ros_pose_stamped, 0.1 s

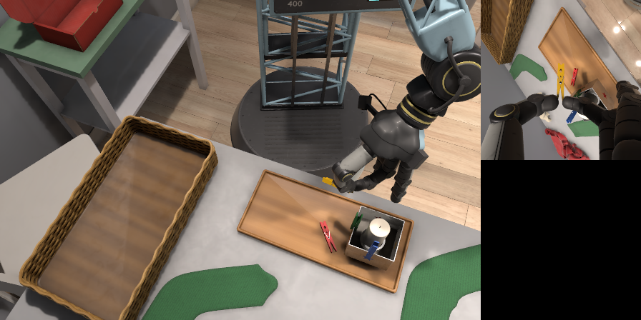R 660 36 173, 33 -45 -83, -31 78 -55, 5, tips 0 -16 158, 30 107 171, 0 12 160, -30 108 170. Camera 1000 -106 889, -49 -9 -87, -3 100 -9
pose: {position: {x: 0.6598, y: 0.0359, z: 0.1732}, orientation: {x: -0.197, y: 0.936, z: -0.266, w: 0.118}}
gripper: {position: 0.0052}
thumb: {thumb_x: 0.0000, thumb_y: -0.0161, thumb_z: 0.1580}
index: {index_x: 0.0303, index_y: 0.1065, index_z: 0.1710}
middle: {middle_x: 0.0000, middle_y: 0.0124, middle_z: 0.1600}
ring: {ring_x: -0.0303, ring_y: 0.1079, ring_z: 0.1703}

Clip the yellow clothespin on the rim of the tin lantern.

pose: {position: {x: 0.6724, y: 0.0549, z: 0.1885}, orientation: {x: -0.121, y: 0.938, z: -0.255, w: 0.202}}
gripper: {position: 0.0000}
thumb: {thumb_x: 0.0000, thumb_y: -0.0121, thumb_z: 0.1559}
index: {index_x: 0.0303, index_y: 0.1035, index_z: 0.1730}
middle: {middle_x: 0.0000, middle_y: 0.0065, middle_z: 0.1571}
ring: {ring_x: -0.0303, ring_y: 0.1059, ring_z: 0.1713}
